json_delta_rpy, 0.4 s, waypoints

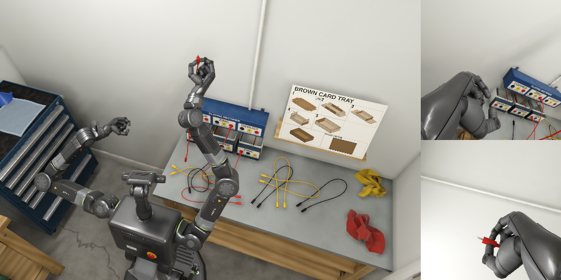R 472 -105 873, 61 61 50, 71 -71 0, 1, tips 19 35 106, 19 56 107, 6 45 62, -10 43 56, -22 42 51. L 429 261 372, 31 -85 -42, -94 -34 0, 10, tips 17 -29 107, 18 -65 108, 6 -43 74, -10 -40 66, -21 -39 60. Base. Camera -362 -449 1602, 56 20 -81, 32 -95 -1

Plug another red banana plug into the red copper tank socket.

{"right": {"position": {"x": 0.1, "y": 0.1, "z": 0.1}, "grip": 0.00, "thumb": {"thumb_x": 2.3, "thumb_y": 16.1, "thumb_z": -9.1}, "index": {"index_x": 2.3, "index_y": -14.4, "index_z": -9.5}, "middle": {"middle_x": 0.0, "middle_y": 0.0, "middle_z": -0.1}, "ring": {"ring_x": -0.1, "ring_y": 0.3, "ring_z": -0.1}, "little": {"little_x": 0.4, "little_y": 0.0, "little_z": 0.0}}, "left": {"position": {"x": 0.2, "y": 0.0, "z": -0.1}, "thumb": {"thumb_x": -0.1, "thumb_y": 0.3, "thumb_z": 0.0}, "index": {"index_x": 0.0, "index_y": 0.1, "index_z": -0.2}, "middle": {"middle_x": -0.1, "middle_y": -0.3, "middle_z": -0.4}, "ring": {"ring_x": -0.2, "ring_y": 0.0, "ring_z": -0.7}, "little": {"little_x": 0.4, "little_y": -0.3, "little_z": -0.6}}, "base": {"forward": -0.1, "left": -0.2, "turn_left": 0.0}}
